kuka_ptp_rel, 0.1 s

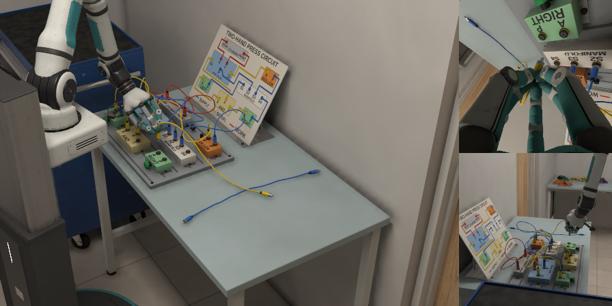R joints -26 30 136 -64 45 86, 416 0 155, 17 -63 -76, 98 4 18, 8, tips 0 -12 148, 11 -4 147, 8 10 148, -6 9 147, -11 -4 147. Torso joints 793. Base. Camera -770 -1561 1346, 58 59 -55, 71 -70 0

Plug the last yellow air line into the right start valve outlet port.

PTP_REL {A1 -0.67, A2 2.48, A3 -1.32, A4 -0.51, A5 -0.38, A6 1.61}
GRIP(0.0)
SET_little({little_x 0.7, little_y 1.0, little_z -0.5})
